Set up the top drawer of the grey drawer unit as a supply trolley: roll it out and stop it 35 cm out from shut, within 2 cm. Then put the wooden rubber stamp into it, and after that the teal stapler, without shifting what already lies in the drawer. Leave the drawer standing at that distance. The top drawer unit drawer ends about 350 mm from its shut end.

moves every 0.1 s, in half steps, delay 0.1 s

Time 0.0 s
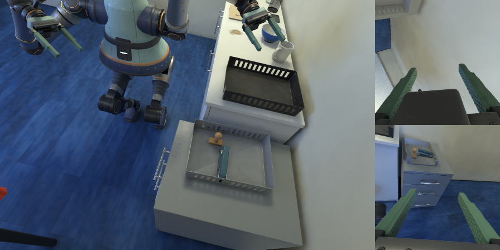C555 R408616397573542446451477416080e334652453 L587589398539525412590470532080e504553416

hold
R500496500 L500494500
R500482500e500482500 L500482500e500482500
R500466500e500464500 L500466500e500464500
R500452500e499454498 L500452500e498456501
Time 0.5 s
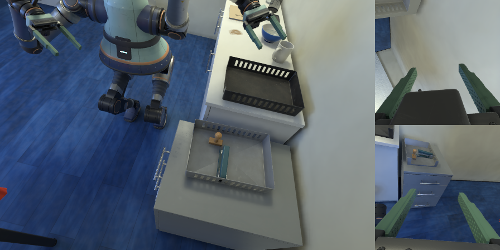C555 R408613397573542446451477416080e334650452 L587586398539525412590470532080e504551416

R500450500e498452494 L500450500e496458501
R500454500e499454496 L500454500e498460501
R500460500e500460500 L500460500e500460500
R500464500e501464504 L500464500e502460499
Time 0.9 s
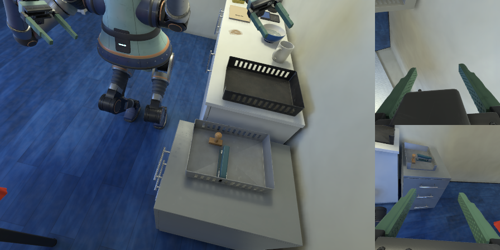C555 R408603397573542446451477416080e334639451 L587575398539525412590470532080e503542416

R500474500e503472512 L500474500e506460498
hold
R500498500
hold
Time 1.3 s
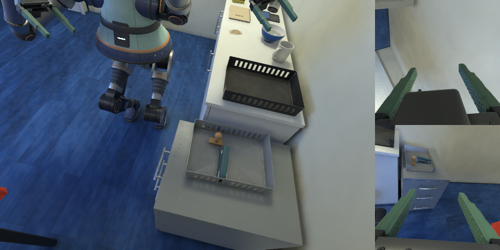C555 R408599397573542446451477416080e334634453 L587571398539525412590470532080e504535416

R500498500
hold
L499498498500500500460
L499494488503498497460
L497488474506496492460
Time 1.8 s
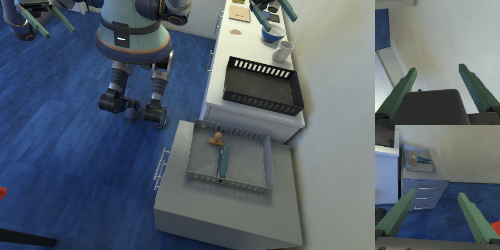C555 R408599397573542446451477416080e334634453 L587571398539525412590470532079e504535416

L496480452511494485464
L496472431513492480500
L494466415516490475500
L490464407518488473500e423564460
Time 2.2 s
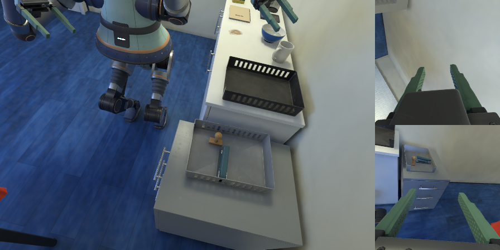C555 R408599397573542446451477416080e334634453 L586566386547527416584456533039e490544407

L489466402517488471500e431566464
L488468400517488471500e444568469
L486470398517490469500e454568473
L485470401515490469500
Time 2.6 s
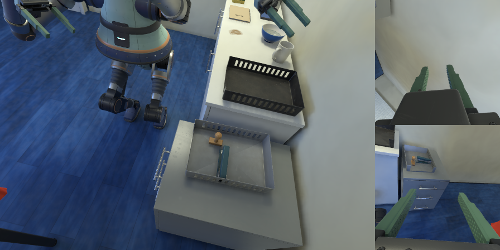C555 R408599397573542446451477416080e334634453 L585559367559527424571437532034e479556401

L484472399514490467500
L482478397514492467500
L478484398514494465500e491556482
L475486397511494464500e496550485
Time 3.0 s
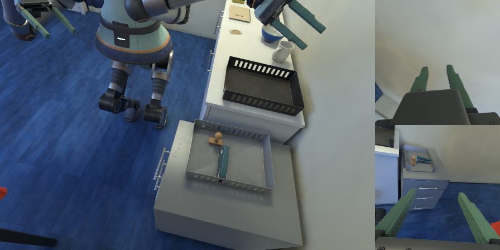C555 R408599397573542446451477416080e334634453 L581553342571519432548417527034e473572395

L473492395509496465500
L471500396507498465500
L469506396507500463500
L465512397505502464500
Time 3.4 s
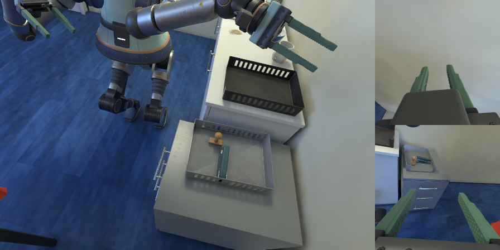C555 R408599397573542446451477416080e334634453 L575552319576504435523405521034e476584391

L463520404503504464500
L457528408503508464500
L457536412503510464500
L458542416503512464500
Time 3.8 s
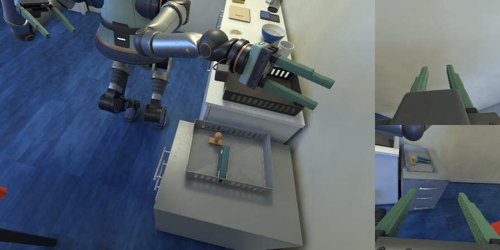C555 R408599397573542446451477416080e334634453 L568556300573488433500402518034e480594388

L460548424504514466500
L459556428504516468500
L461560438507516469500
L463566446508518469500
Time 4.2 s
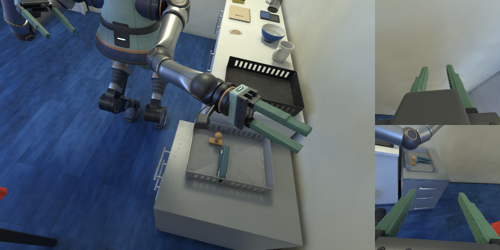C555 R408599397573542446451477416080e334634453 L558567282559471425473405515034e495612387

L463570454509520471500
L465574462511522472500
L465578470511522472500
L467584476513522472500
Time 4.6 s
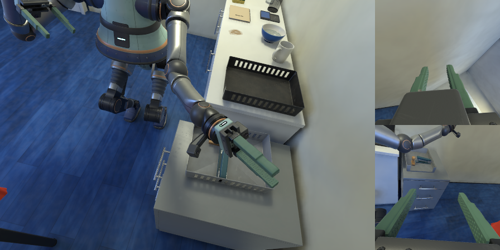C555 R408599397573542446451477416080e334634452 L550583272541467415454412513034e510623391

L471586483514524476500
L470586489515524478500
L469590493516524475500
L466590496518524475500
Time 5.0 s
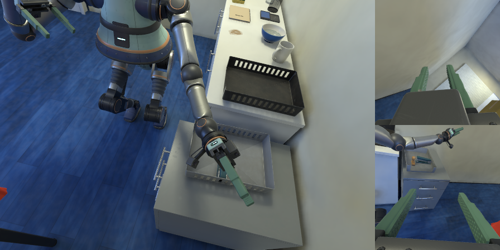C555 R408599397573542446451477416080e334634453 L545599269522470407441420512034e522626395

L463586499519524477500
L459584500519522478500
L457578503521520478500
L452572504523520476500
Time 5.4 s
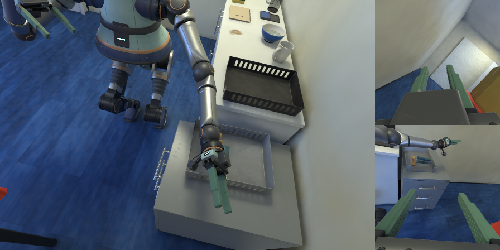C555 R408599397573542446451477416080e334634452 L536620268500483401428431512034e534624398

L443564504523520476500
L437560506525518477500
L430550510525516477500
L424540511525514477500
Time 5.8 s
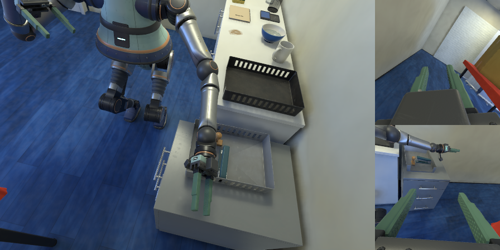C555 R408599397573542446451477416080e334634452 L524634269485502401419443511034e536622399

L415530514527512476500
L410520519529510476500
L418520527529508476500
L432522534527506478500e495496495
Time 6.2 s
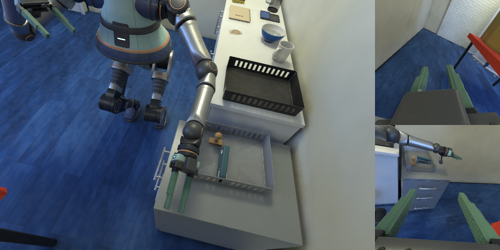C555 R408599397573542446451477416080e334634452 L506640272480525405411456508034e534624398

L457524534522504482500e504492499
L476520527515504488500
L489512515509502494500
L495504505
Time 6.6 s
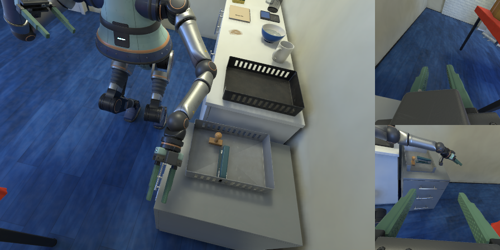C555 R408599397573542446451477416080e334634453 L497645279481541411406466504034e535623398

hold
hold
L498508509501500498500
L495516520505502495500
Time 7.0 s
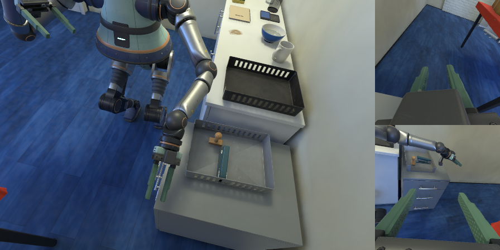C555 R408599397573542446451477416080e334634453 L497645279481542411406467504034e535623398

L491528537511504487500
L487542555516504481500
L487556569519504478500
L489566577523506476500
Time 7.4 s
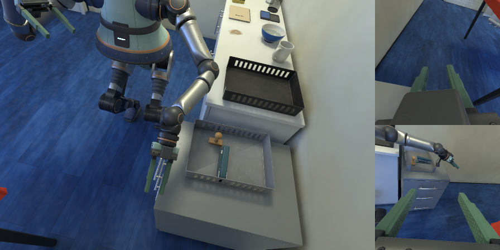C555 R408599397573542446451477416080e334634453 L495651287483550415403475504034e538624400

L493570583524506473500
L493570583524506471500
L494570582524508473500e511502510
L494570582524508473500e508502506
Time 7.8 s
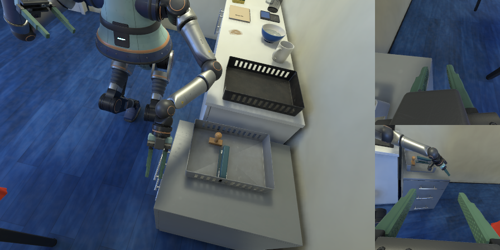C555 R408599397573542446451477416080e334634453 L493666304492566426400494505034e542626404

L497570583524506473500
L496570582522506474500
L496570582522506474500
L498570581524506473500
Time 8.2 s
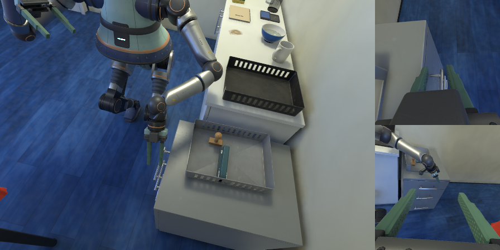C555 R408599397573542446451477416080e334634452 L492681322503579438401512511034e542628406

L500558570521506476500
L499548558516504481500
L501538543513502486500
L500528531510502489500
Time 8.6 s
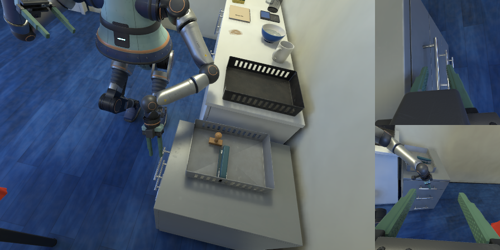C555 R408599397573542446451477416080e334634452 L491695339517586451406528518034e539633407

L501516518
hold
hold
hold
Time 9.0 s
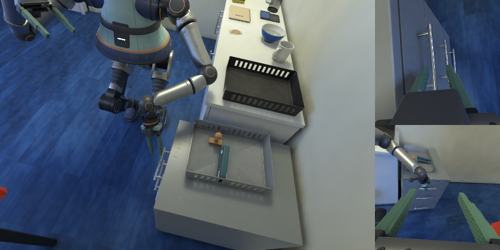C555 R408599397573542446451477416080e334634452 L491698342519587454407531519034e538634407

hold
hold
L499498498
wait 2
L500500500502500499500
hold
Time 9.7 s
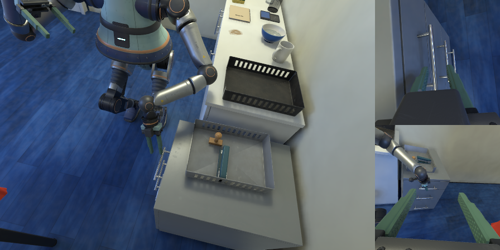C555 R408599397573542446451477416080e334634452 L491698342519587454407531519034e538634406

L501502498
L503508495
L506516490
L511530480
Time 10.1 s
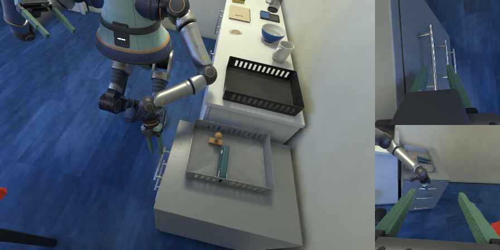C555 R408599397573542446451477416080e334634452 L492699341519587455407531520034e538634406

L519542468e489502497
L520546466
L518542466
L514534476
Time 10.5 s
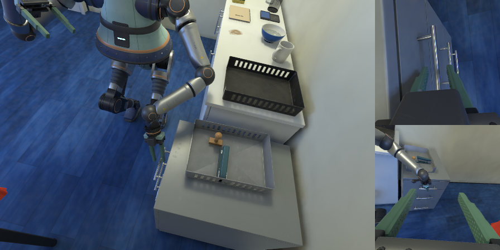C555 R408599397573542446451477416080e334634453 L496708334520587455407531520034e534635406

L511520485
L502508493
hold
hold
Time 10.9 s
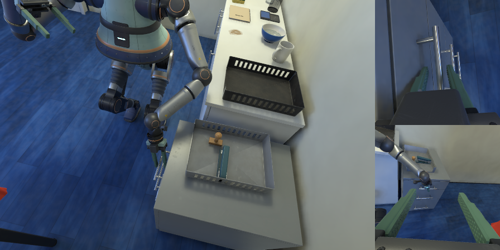C555 R408599397573542446451477416080e334634453 L497712331519587455407531520034e533636405

L502500499498500501466
L502500499
L501500502500500500500
hold
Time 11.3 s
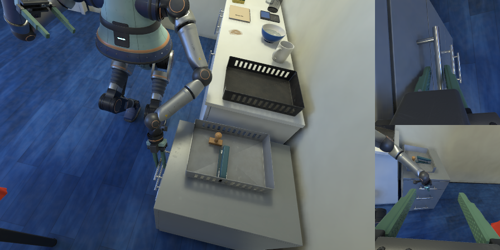C555 R408599397573542446451477416080e334634453 L498712331519587454407531520020e533636406

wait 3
L498498501
L488498503501500502500
L471498508501500504500
L447498512502500506500
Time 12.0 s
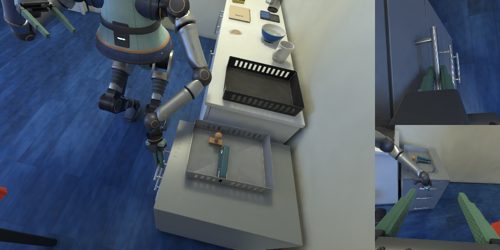C555 R408599397573542446451477416080e334634453 L497712332519587454407530520012e533637406

L418498519503500512500
L383496526505502517500
L365496531505502519500e445514485
L387496525504500515500
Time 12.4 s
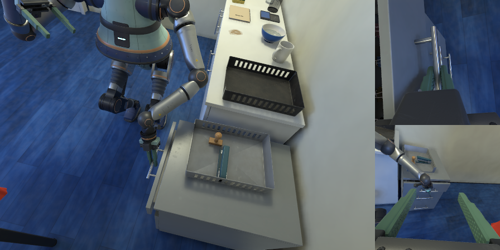C555 R408599397573542446451477416080e334634453 L481712335513589456405524520012e524640404

L393496526504502515500
L387496527503502518500
L383496528503502518500
L385496528503500518500
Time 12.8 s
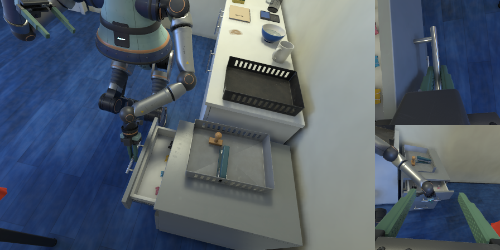C555 R408599397573542446451477416080e334634453 L459713339505590457403515520012e512643403

L385494528505502517500e437504498
L386494530505502519500e438502500
L386494530503500520500e435502504
L386494530503500518500
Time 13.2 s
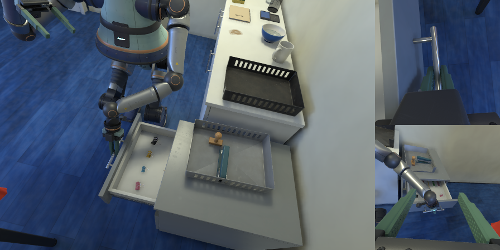C555 R408599397573542446451477416080e334634453 L437713344495591460402504520012e498643403

L394494528502500516500
L405494525502500516500
L423492522504500514500
L437492519503500512500
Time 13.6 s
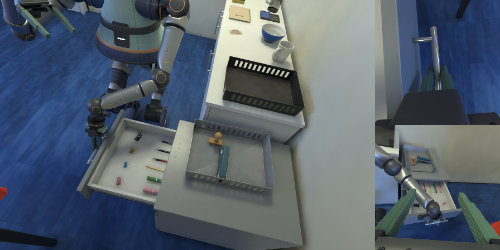C555 R408599397573542446451477416080e334634453 L417713348487591461402495520012e484643405

L455492516
L466492513502500506500
hold
hold
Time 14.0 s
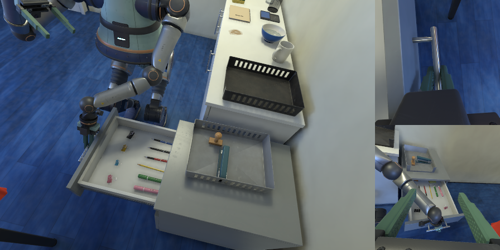C555 R408599397573542446451477416080e334634453 L410713349485591462402492520012e479642407

hold
L492492508501502504526
hold
hold
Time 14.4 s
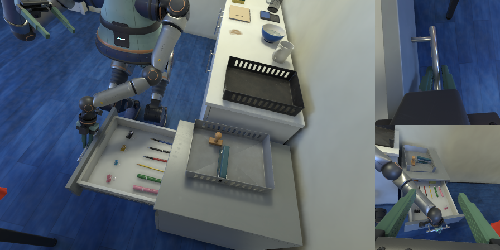C555 R408598397573542446451477416080e334634453 L409712350483591462403490521024e479642407

L500502500
hold
L498500501
L498498501
L499488504
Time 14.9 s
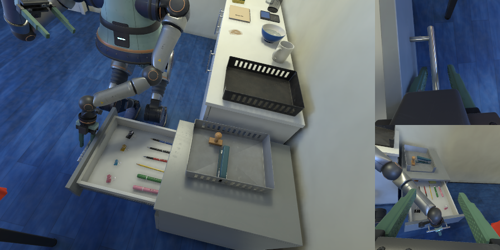C555 R408599397573542446451477416080e334634453 L409712350482591463403490521038e479642407

L501474512
L502452522
L502430532e531496484
L513414536e538490478
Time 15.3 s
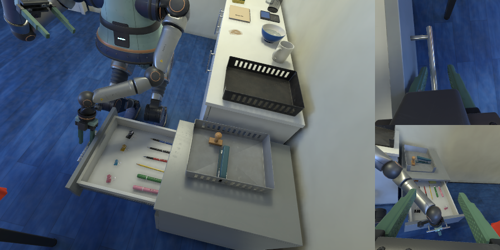C555 R408599397573542446451477416080e334634453 L409704354482591463403490521038e485642405

L532410535501500498520
L557420527500502494500
L580432514500504492500
L598448503502504491500
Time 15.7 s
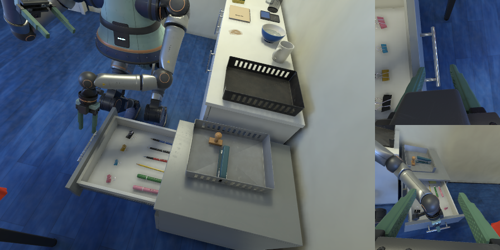C555 R408599397573542446451477416080e334634453 L415687360483591462403491522051e493641401

L605462498504504491500
L608468495503504489500e585480492
L610470494503504489500e588476496
L608472493502504491500
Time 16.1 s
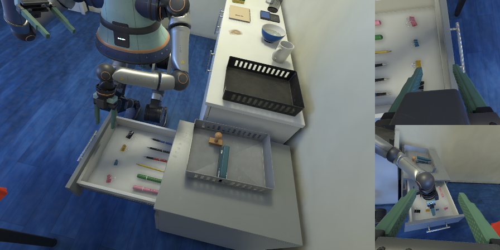C555 R408599397573542446451477416080e334634453 L437677361488592464403497525058e511638399

L611472492501504489500
L610474494503504489500
L608476495504504491500
L612478494502504491500
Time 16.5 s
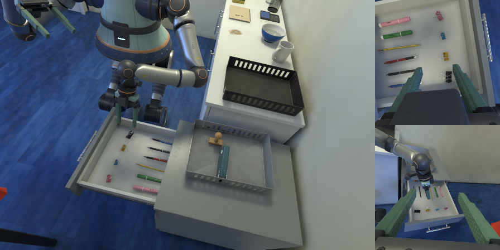C555 R408599397573542446451477416080e334634453 L461671360494594465404504528058e530633401

L610478494501504489500
L610480494503504489500
L610482494504504491500
L612484494502504491500e572448547
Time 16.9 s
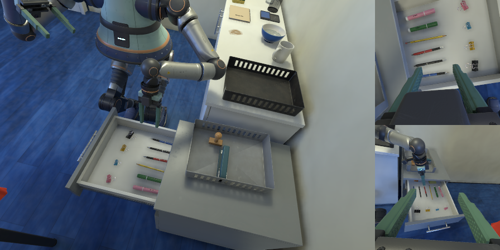C555 R408599397573542446451477416080e334634453 L488665359500595467406511532058e552623411

L610484494501504489500
L612486494501504489500
L612488494502504491500
L612490494502504491500
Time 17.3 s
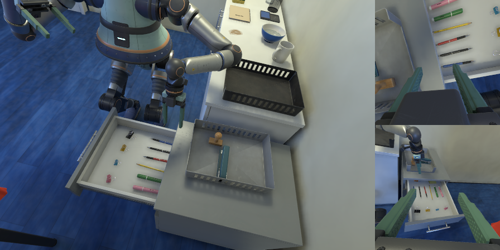C555 R408599397573542446451477416080e334634453 L510662358505595468408517534058e563614420

L612492494501506489500
L613492496501506489500
L612492494502504491500
L602496494502504491500
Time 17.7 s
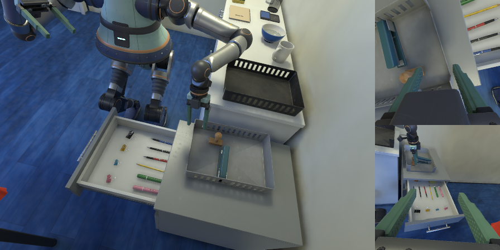C555 R408599397573542446451477416080e334634453 L538660357511594469411523539058e572600434

L588498496502504491500
L564498498500502494500
L539498498
L518500499499500498500
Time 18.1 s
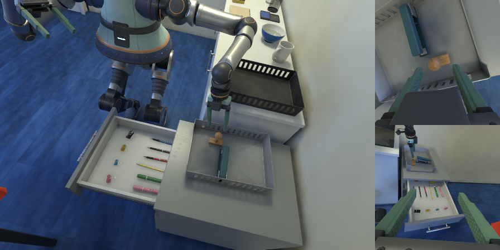C555 R408599397573542446451477416080e334634453 L554659356515594469413527541058e574595439

hold
hold
hold
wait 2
L498500501
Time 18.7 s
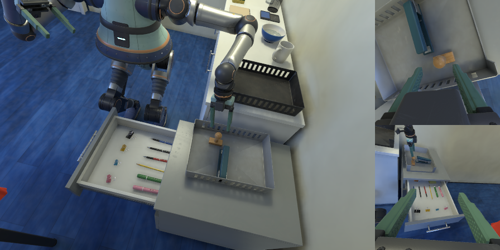C555 R408599397573542446451477416080e334634453 L556659356516594469413528541058e574595439

hold
hold
hold
L501510498
L502522493
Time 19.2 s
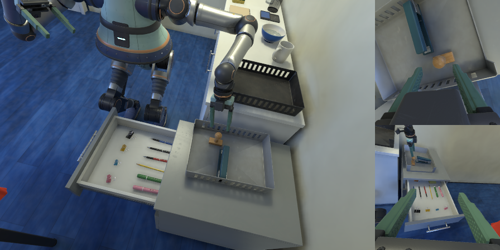C555 R408599397573542446451477416080e334634453 L556659356516594469413528541058e574595439

L505542488
L508556481
L507562480
L508560481
